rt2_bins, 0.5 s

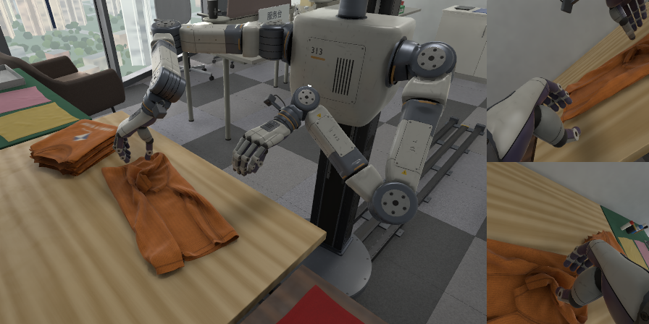R 539 -353 893, 1 -1 -100, 73 -69 1, 39, tips 15 20 124, 21 74 125, 4 74 125, -12 74 122, -28 76 110. L 414 -71 906, 41 -11 -91, -88 23 -42, 44, tips 14 -17 124, 21 -76 125, 4 -76 125, -13 -77 122, -28 -78 109. Base. Camera 978 353 1387, -66 -51 -55, -61 79 0

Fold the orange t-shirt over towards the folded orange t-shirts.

0 126 133 140 128 129 187 137 128 127 128 128 130 128 128 129 128 128 130 128 128 130 128 128 128 128 128 128 128 138 128 128 128 128 128 128 128 128 128 128 128 128 128 128 128 128 128 128
